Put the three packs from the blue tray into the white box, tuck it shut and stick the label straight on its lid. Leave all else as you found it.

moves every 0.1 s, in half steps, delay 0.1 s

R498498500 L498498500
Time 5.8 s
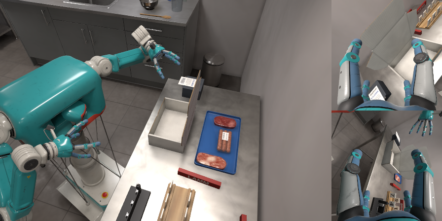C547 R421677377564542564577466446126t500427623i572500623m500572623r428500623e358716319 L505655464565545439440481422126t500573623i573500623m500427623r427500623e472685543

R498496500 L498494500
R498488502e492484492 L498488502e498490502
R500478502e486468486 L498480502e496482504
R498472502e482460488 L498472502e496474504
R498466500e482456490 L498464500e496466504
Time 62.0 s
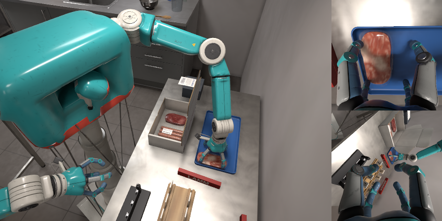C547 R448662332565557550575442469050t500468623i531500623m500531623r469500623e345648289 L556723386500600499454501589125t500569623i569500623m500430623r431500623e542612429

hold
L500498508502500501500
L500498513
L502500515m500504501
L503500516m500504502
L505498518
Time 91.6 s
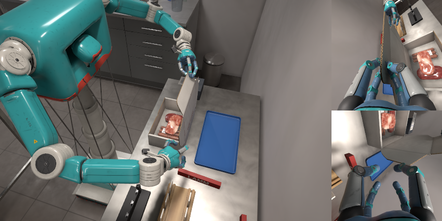C547 R512681365548556568573432505046t500470623i529500623m500529623r471500623e415646335 L527655448514541410401507487000t500505623i513500624m500491623r491500624e483629557

L477518506489502464500
L479522505489500464500
L481526505489500464500
L481530505489500466500
L482532502492500467500
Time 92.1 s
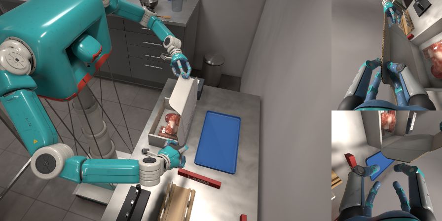C547 R512681365548556568573432505046t500470623i529500623m500529623r471500623e415646335 L522659450525525406408538485000t500505624i512500624m500491623r492500624e474639562

L484534502491500465500
L490536500489500466500
L494538500490500468500
L498538499492500467500
L502536500490500469500
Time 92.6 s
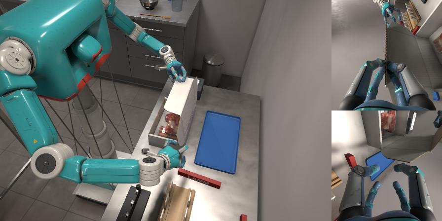C547 R512681365548556568573432505046t500470623i529500623m500529623r471500623e415646335 L518666451530507405425563481002t500505624i510500623m500490623r493500623e456659557

L504528499493500481500t500490494i488500493m500515492r513500492
hold
hold
hold
L506494499506500517500t500495497i494500497m500509496r507500496
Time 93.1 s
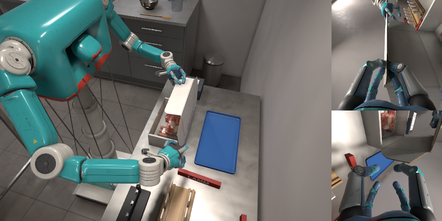C547 R512681365548556568573432505046t500470623i529500623m500529623r471500623e415646335 L519669451530499405434572478003t500505624i510500623m500489624r493500623e447668548

L510476498510500531500t500499500i500500501m500501500r501500500
L514468499511500536500t500502500i501500500m500498500r499500500
L515466502511500536500t500503500i502500499m500497500r497500500e588406556
L515466511511500536500t500504499i503500498m500496499r497500499e582400549
L511468520511500534500t500509499i506500498m500492499r493500499e561410538
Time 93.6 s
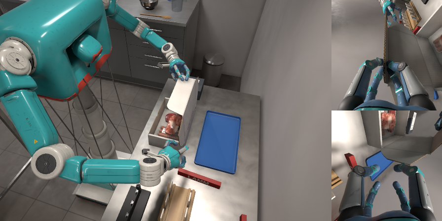C547 R512681365548556568573432505046t500470623i529500623m500529623r471500623e415646335 L522662451529514405418554483008t500508624i514500624m500487624r490500624e462654559

L503470536509500527500t500516500i515500499m500485500r485500500
L497470552507502519500t500519500i522500499m500483500r482500500
L498476566507504513500i522500498m500489500
L504486575508506506500i508500500m500495500
L518502574513512493500i497500501
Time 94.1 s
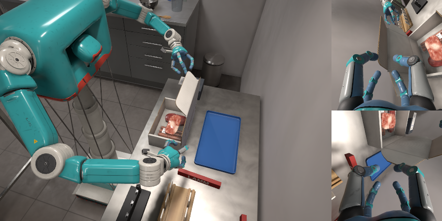C547 R512681365548556568573432505046t500470623i529500623m500529623r471500623e415646335 L523656464524527407408538488045t500529623i536500622m500471623r473500623e468637570

L534518568516520482500
L541526564517524477500
L544530559516524475500i497500500
L546534550518524475500
L545538538518524475500
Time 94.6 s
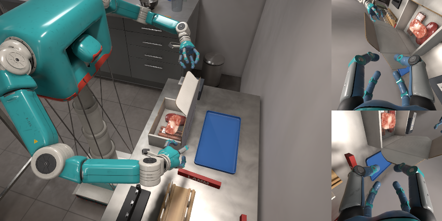C547 R512681365548556568573432505046t500470623i529500623m500529623r471500623e415646335 L533662482512538408416554511046t500530623i530500623m500470623r471500623e465639572

L547544523518522475500
L547550507518522475500
L544548493517520477500
L540546486516518480500
L533538485515516484500
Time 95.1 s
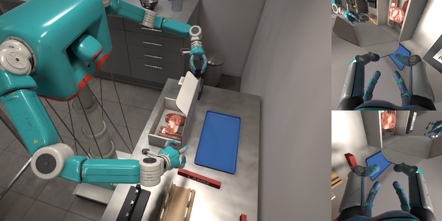C547 R512681365548556568573432505046t500470623i529500623m500529623r471500623e415646335 L546677485503552415436567538046t500530623i530500623m500470623r471500623e477639556

L524528488511512487500
L513514495
L502502500
hold
hold
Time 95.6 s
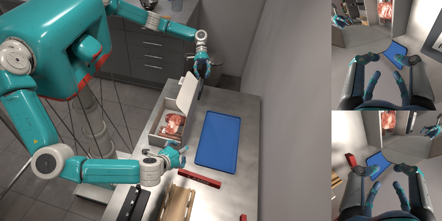C547 R512681365548556568573432505046t500470623i529500623m500529623r471500623e415646335 L549681483501556417442568545046t500530623i530500623m500470623r471500623e481639550

R507500527t500505500i495500500m500495500r505500500 L492500475t500495500i496500500m500504500r504500500
R513502552 L485500448t500494500i495500500m500505500r505500500e502504491
R516500562t500506500i495500500m500495500r505500500 L480500437t500494500m500505500
R517496558t500506500i494500500m500494500r506500500 L480496443t500494500i495500500m500505500r505500500
R514496548t500506500i495500500m500495500r505500500 L482496453t500494500i495500500m500505500r505500500
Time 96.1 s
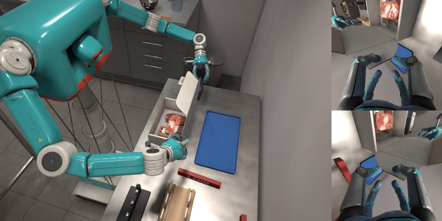C547 R515682375548556568573432505035t500476623i525500623m500525623r475500623e417647338 L547682473501556417442568545036t500524623i526500623m500475623r475500623e481639548

R509496535t500506500i494500500m500494500r506500500 L487496466t500494500i495500500m500505500r505500500
R502498518t500506500i494500500m500494500r506500500 L494496483t500494500i495500500m500505500r505500500
Rt500506500i494500500m500494500r506500500 Lt500494500i495500500m500505500r505500500
Rt500506500i494500500m500494500r506500500 Lt500494500i495500500m500505500r505500500
Rt500506500i494500500m500494500r506500500 Lt500494500i495500500m500506500r505500500
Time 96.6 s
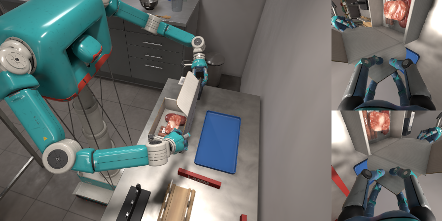C547 R517682381548556568573432505016t500486624i516500624m500516624r484500624e419648341 L545682467501556417442568545018t500514624i518500623m500482623r482500623e481641546

Rt500506500i494500500m500494500r506500500 Lt500494500i495500500m500506500r505500500
Rt500506499i494500499m500494499r506500499 Lt500494500i495500500m500506500r505500500
Rt500503499i494500499m500493499r506500499 Lt500495499i495500500m500506500r505500500
Rt500500499i494500499m500498499r502500499 Lt500499499i495500500m500506500r506500500
Rt500503498i498500499m500496498r504500498 Lt500500499i494500500m500501499r501500500
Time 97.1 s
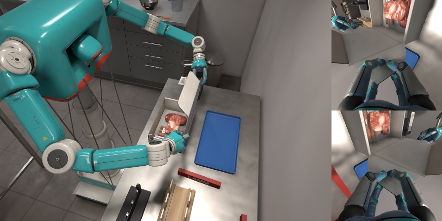C547 R517682381548556568573432505007t500490624i509500624m500511624r489500624e419648341 L545682467501556417442568545007t500509624i511500623m500489625r488500624e481641546

Rt500507497i493500496m500492496r508500496 Li494500500r500500499
Rt500508497i493500495m500490495r509500495 Lt500497499i498500499m500504498r503500499
Lt500494497i494500496m500510496r509500496
R498496500t500506497i492500496 Lt500493497i493500495m500512495r512500495
R494496501501504504500 L492498502501496504500i492500495r510500495
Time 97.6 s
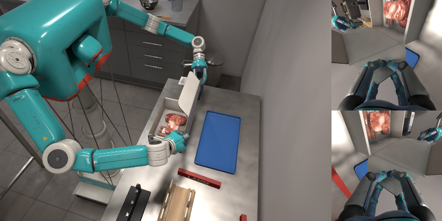C547 R517682381548556568573432505005t500492624i509500623m500510624r490500623e419648341 L545682467501556417442568545005t500509624i509500624m500490624r490500624e481641546

R489496505504510507500 L486496503500490508500t500494497
R482496509506518509500 L479498505499482511500
R474498513509526510500 L472498505499474513500
R471498516509528510500 L468498502500472515500
R474498519509528510500 L467498498500472515500
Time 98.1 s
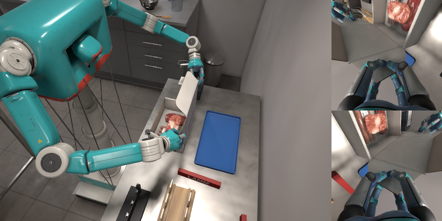C547 R513682383554556563577438490004t500492623i508500623m500509623r490500623e414650339 L541682468509556418430562535003t500508623i509500623m500491624r490500623e478642552

R477498522511528510500e469508491 L468498496498472515500
R480498526513528511500 L467498492496472516500
R481498530513528511500 L468498487496472516500m500508496
R483498531511528510500 L470498487495474514500e495490520
R491498521507518504500m500493496 L481498488496484509500
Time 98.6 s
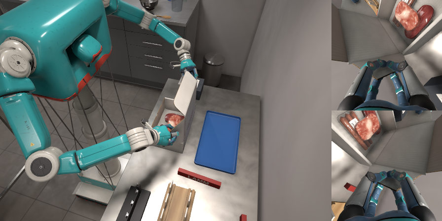C547 R508682388565556552576448461003t500492623i508500623m500509623r490500623e404654338 L533682466524556421415552511003t500508623i509500623m500492623r490500623e473640562

hold
L497498495
L497498495500500500500
hold
hold
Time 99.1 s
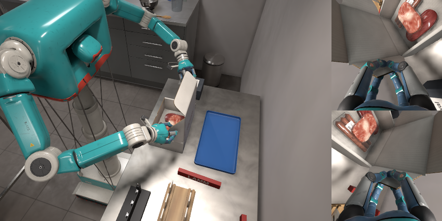C547 R507682389566556550575449458003t500492623i508500623m500509623r490500623e403655338 L532682466526556421414550507003t500508624i509500623m500491623r490500623e472640563

Rt500504498i494500497m500495498r506500497 Lt500495498i494500497m500506498r506500498
Rt500501499i498500499m500498499r502500499 Lt500498499i498500499m500502499r502500499
Rt500499500i501500500m500501500r499500500 Lt500501500i501500500m500499500r499500500
Rt500498500i502500500m500502500r498500500 Lt500502500i502500500m500498500r498500500
Rt500497500i504500500m500504500r497500500 Lt500503500i503500500m500497500r496500500
Rt500496500i505500500m500505500r496500500 Lt500504500i505500500m500495500r495500500
Rt500492500i508500500m500509500r492500500 Lt500508500i508500500m500491500r491500500
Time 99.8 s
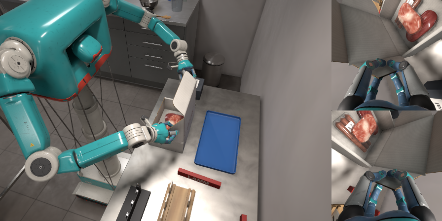C547 R507682389566556551575449458009t500489623i511500623m500512623r486500623e403655338 L532682465526556421414550507009t500511624i512500623m500489623r487500623e472640563

Ri506500500m500506500r493500499 Li506500500
Rm500503501r493500500 Lt500504499m500496500r494500499
Rr495500500 Li501500500
R497500503500502502500 L498498500r497500500
R493500512505510505500r499500500 L489500497500490506500
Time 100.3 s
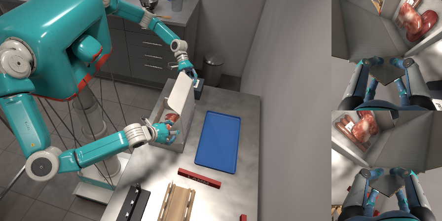C547 R507682390566556551575449458023t500482623i518500623m500518624r478500623e404656339 L532682465526556421414550508022t500518623i518500623m500482623r479500622e473640562

R489500521510520508500m500500499 L479500491497480511500r500500501
R488500526513526509500r501500501 L474500486493474514500
R490500525515528509500r502500501 L473500484494474516500r502500500
R492500527515528509500r504500500 L477500481492472516500r503500500
R495500528516528508500r505500499 L480500478492472516500r505500499
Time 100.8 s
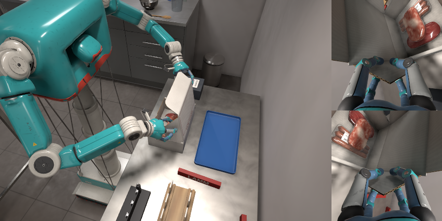C547 R505683395571556543568460439022t500482623i518500623m500518623r476500624e400662345 L527683462534556425409540489022t500518623i518500623m500482623r476500624e470644563

R495502528516526508500r505500499 L481502480490474517500
R494504524516526508500r506500499 L481502482490474517500r506500499
R494504524518526508500r505500499 L482504484490474517500
R494504524518524508500r504500499 L482504484490476517500r505500499
R496502516514514505500m500498500r503500499 L487502489493484512500m500502499
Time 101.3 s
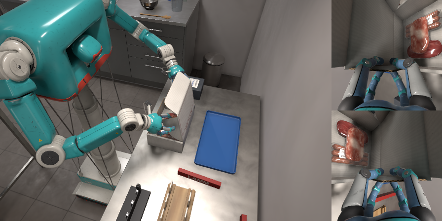C547 R504684401576556533552477418025t500482624i518500623m500520623r481500623e396672362 L523684458545556430411523461024t500518623i518500623m500480624r481500623e459659555

Rm500497500
Rm500496500 Lm500504499
R499498504500500500500t500501499m500495499 Lm500504499
hold
Rm500495498 Lt500499500m500505498
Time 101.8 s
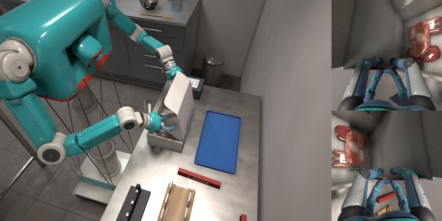C547 R504684401577556532550479416025t500482623i518500623m500520624r481500623e396672364 L522685457546556431412520458025t500518623i518500623m500480624r482500623e457660554

Rt500502500i497500499m500494498r503500499 Lt500500501i496500500m500503499r502500500
R499498504502500501500t500503499i495500498m500492497r505500498 Li495500500m500502499r501500500
R499498504504502501500 Li497500500
Rm500493497 L498498499498502500500t500496498i496500498m500506498r505500498
R497500505 L496500499
R488508509 L488508501
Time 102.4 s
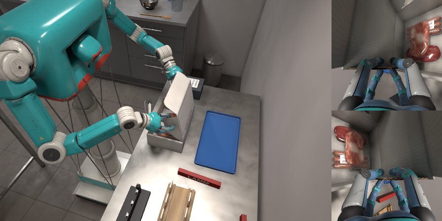C547 R504685401577556531548481415022t500484623i516500622m500519624r481500623e395673365 L522684457545556431411520458025t500518624i516500624m500480624r481500623e457660554

R478516512503498497500 L476518504496502499500
R472524513 L470524505495502497500
R472526513503498495500 L470526505495502497500m500505498
R477526508498494492500 L475526506497506495500
R481526505496492491500r503500499 L481526507498508492500
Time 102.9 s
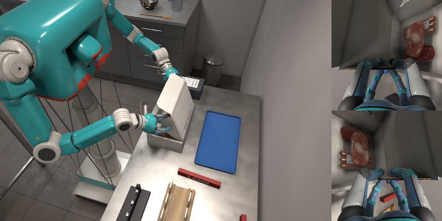C547 R498689403579553531548479415021t500484622i517500622m500519623r483500622e387675366 L517689459547553429412522458022t500516623i515500623m500481623r483500623e450663557

R482528502494490491500 L485528508501508489500
R484530500491490490500 L485530508501508487500
R485530500489490490500 L487530507501510487500
R489528499489492490500 L492528508501510487500
R493520498 L495520505
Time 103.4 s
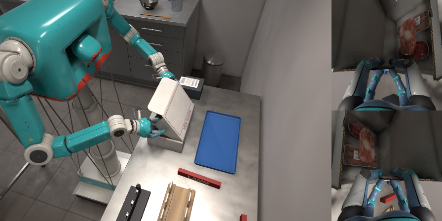C547 R494695404581548533551468420020t500485622i517500622m500518623r484500622e382674364 L513695461548548427412532464021t500516623i515500623m500481623r484500622e447663559

hold
hold
hold
R502498500500500500500
hold
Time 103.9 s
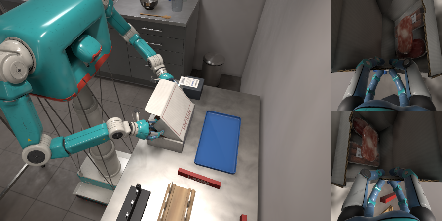C547 R493697404582547533552464422020t500485622i517500622m500518623r484500622e381674363 L512697462548547426413536466021t500516622i516500623m500482623r484500622e446663560

hold
hold
R500498500500500500500
hold
hold
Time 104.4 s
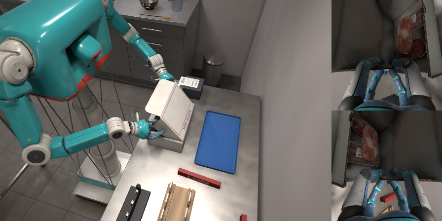C547 R493697404582547532551464422019t500485622i516500622m500517623r484500622e380675364 L512697462548547426413536466021t500516622i516500623m500482623r485500622e446663560

hold
hold
Rt500496500i502500500m500500499r498500500
Rt500490501i508500501m500507500r491500501
Rt500487501i512500501m500511500r488500501
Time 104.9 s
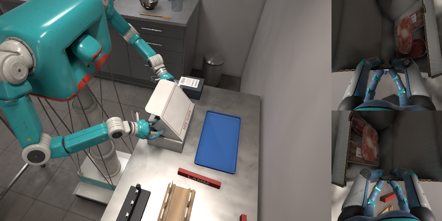C547 R493697404582547532551464422020t500484622i517500622m500517623r484500622e380675364 L512697462548547426413536466021t500516622i516500623m500482623r485500622e446663560

Ri511500501m500511501r488500501
Ri507500500r491500500
Ri503500500m500503500r496500500
Rm500501500r499500500
Rr501500500
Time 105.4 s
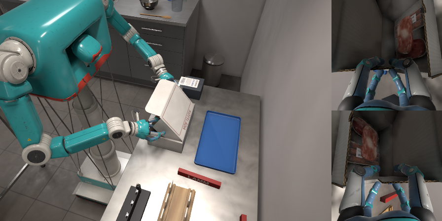C547 R493697404582547532551464422044t500471623i529500623m500528623r470500623e380675364 L512697462548547426413535466021t500516622i516500623m500482623r485500622e446663560

hold
hold
hold
R496500501
R478502503502498501500
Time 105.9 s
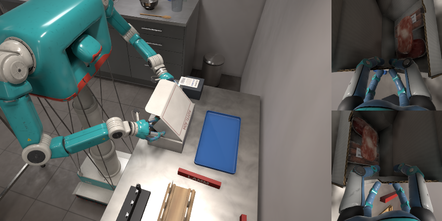C547 R493697404582547532551464422044t500471623i529500623m500529623r471500623e380674364 L512697462548547426413535466021t500516622i516500623m500482623r485500622e446663560

R457504502 Lm501505499r501500500
R437502487500498500500 Lm501504499
R434492467500498500500 Lm501504499
R461474442501496506500 Lr502500499
R499454424502496510500i496500499
